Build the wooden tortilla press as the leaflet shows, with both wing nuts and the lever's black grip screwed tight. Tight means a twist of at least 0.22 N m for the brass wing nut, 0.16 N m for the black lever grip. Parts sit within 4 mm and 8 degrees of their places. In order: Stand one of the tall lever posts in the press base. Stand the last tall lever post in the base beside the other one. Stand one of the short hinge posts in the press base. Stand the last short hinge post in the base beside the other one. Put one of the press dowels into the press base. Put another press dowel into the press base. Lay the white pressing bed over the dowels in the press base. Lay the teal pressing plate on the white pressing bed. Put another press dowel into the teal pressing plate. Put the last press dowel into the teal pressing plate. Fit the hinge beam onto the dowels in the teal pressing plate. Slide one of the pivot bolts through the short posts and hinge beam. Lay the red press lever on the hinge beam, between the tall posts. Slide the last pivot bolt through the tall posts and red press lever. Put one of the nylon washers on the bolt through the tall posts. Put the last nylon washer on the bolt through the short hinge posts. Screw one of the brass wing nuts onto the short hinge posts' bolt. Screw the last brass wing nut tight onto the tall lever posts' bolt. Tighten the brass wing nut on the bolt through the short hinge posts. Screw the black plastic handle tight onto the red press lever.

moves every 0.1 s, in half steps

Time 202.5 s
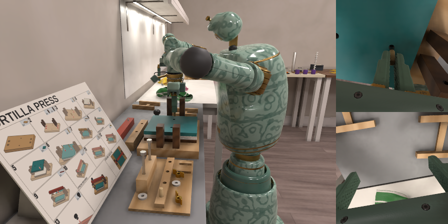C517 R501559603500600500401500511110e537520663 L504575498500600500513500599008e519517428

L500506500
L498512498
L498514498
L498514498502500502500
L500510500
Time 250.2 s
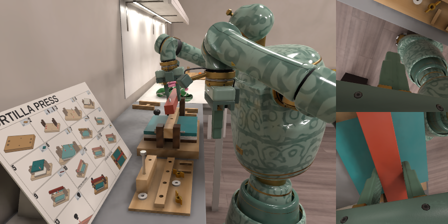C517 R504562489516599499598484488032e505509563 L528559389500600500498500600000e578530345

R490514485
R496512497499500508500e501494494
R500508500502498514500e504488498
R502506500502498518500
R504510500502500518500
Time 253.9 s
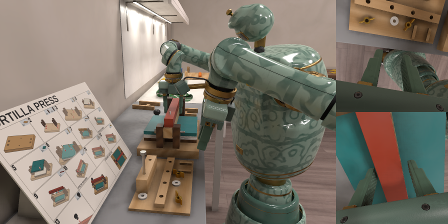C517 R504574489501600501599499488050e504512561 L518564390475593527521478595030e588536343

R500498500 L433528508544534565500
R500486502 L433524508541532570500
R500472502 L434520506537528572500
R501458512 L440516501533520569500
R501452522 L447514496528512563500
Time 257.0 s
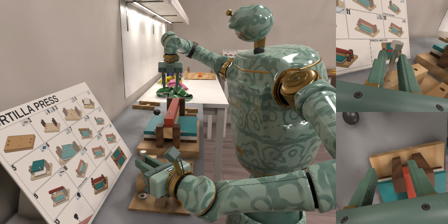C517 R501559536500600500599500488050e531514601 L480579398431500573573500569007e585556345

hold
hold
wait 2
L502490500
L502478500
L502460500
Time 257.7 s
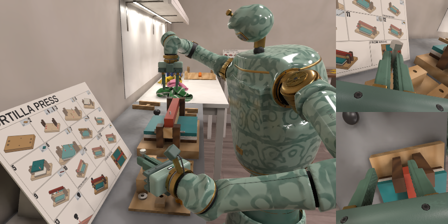C517 R501559536500600500599500488050e531514601 L480578398431500573573500569006e585555345

L502448500
L502440500
L502442500
L502454500
L500468500500502500500
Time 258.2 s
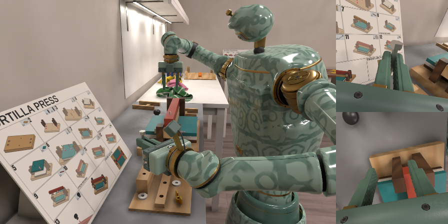C517 R501559536500600500599500488050e531514601 L481564398431500573573500569006e587550344

L500484502
hold
hold
hold
B500498496
B498491483
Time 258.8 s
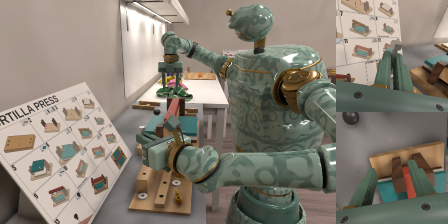C517 R501559536500600500599500488050e532514601 L480562398432500573573500568006e586549344

L500498502 B496482466
B494474450
B493469440
B492466435
B492467437
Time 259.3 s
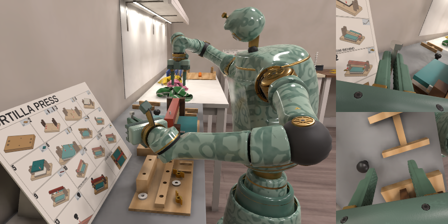C517 R514559570500600500595500470050e556514628 L468562438447500585585500553006e562549365

B493471445
B495477457
B498487474
hold
hold
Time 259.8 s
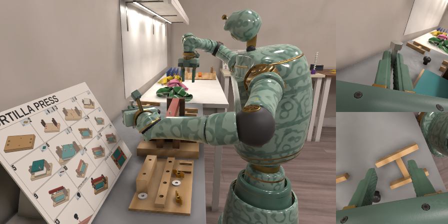C517 R527559592500600500591500458050e576515643 L464562467458500591591500542006e548549382

hold
hold
hold
hold
hold
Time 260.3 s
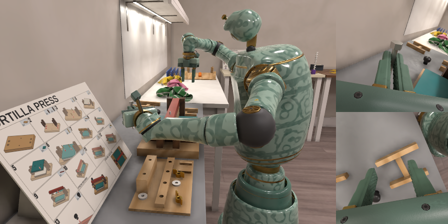C517 R527559591500600500591500458050e575514643 L464562467458500591591500542006e548549382

hold
hold
L505484507490500487500
L508472513483500474500
L512466519476496465500
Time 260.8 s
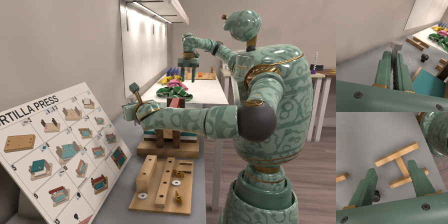C517 R527559591500600500591500458050e575514643 L464559468458512590590492543006e548545381

L515468524473494461500
L515468526473494461500
L518474532471492457500
L526484545466486452500
L531490555459480449500
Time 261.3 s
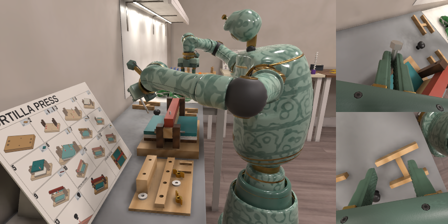C517 R527559591500600500591500458050e575514643 L470552478464551578578471555006e542532384

L539498568455474443500
L546506579449466442500
L550510582445462444500
L552512582443458449500
L550522576442456453500
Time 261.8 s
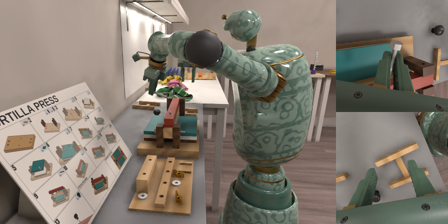C517 R527559591500600500591500458050e575514643 L482555499482592534538475589006e521507410

L547532567443456459500
L538536548452464470500
L526532529465476480500
L513520510483488490500
L504508501
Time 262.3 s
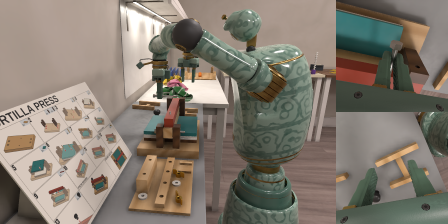C517 R526559591500600500591500458050e575514643 L488562508498600500512500599006e514498441

hold
L502498500500500500500
hold
L500498502
L491500509
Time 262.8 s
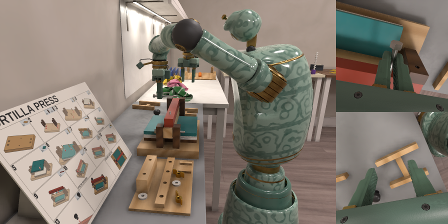C517 R527559591500600500591500458050e575514643 L488562509498600500512500599006e513498442

L480502519
L464506537
L452508550502502502500
L452514554502502504500
L460522549
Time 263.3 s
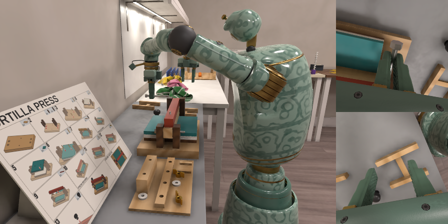C517 R526559591500600500591500458050e575514643 L478565519498600500513500599006e511502454

L476532537
L491538527
L506532517
L513520508
L516510502
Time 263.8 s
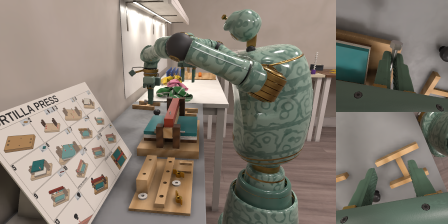C517 R526559591500600500591500458050e575514643 L477573525497600501513500599006e509507460

L516502498
L514498498
L512498499
L512500499
hold
hold
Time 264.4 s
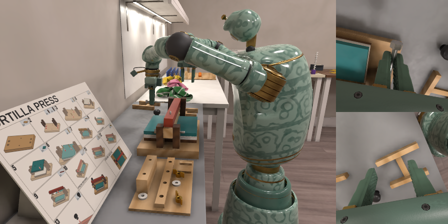C517 R526559591500600500591500458050e575514643 L478573525496600501513499599006e509506459

L506500499
L500500500
L492498501
L488498501
L492496501
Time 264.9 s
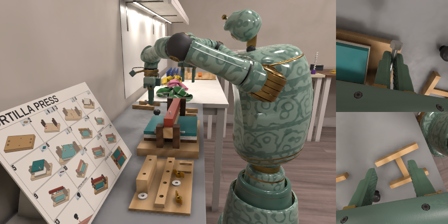C517 R527559591500600500591500458050e575514643 L477573525497600501513500599006e509507460

L502496500
L512496499
L516498498e504490498
L514498496
L512500499
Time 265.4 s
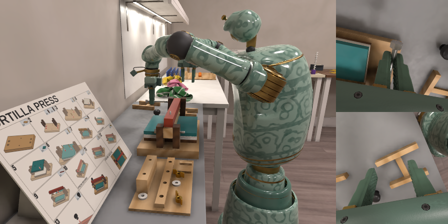C517 R526559591500600500591500458050e575515643 L478572525497600501513500599006e509506460

L512498499
hold
hold
L510500499500502498500
L508500499
L504500500
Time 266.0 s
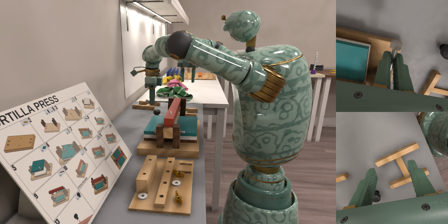C517 R526559591500600500591500458050e575515643 L478572525497600501513499599006e509505459

L498500500
L492500501
L488498501
L492498503
L502498502
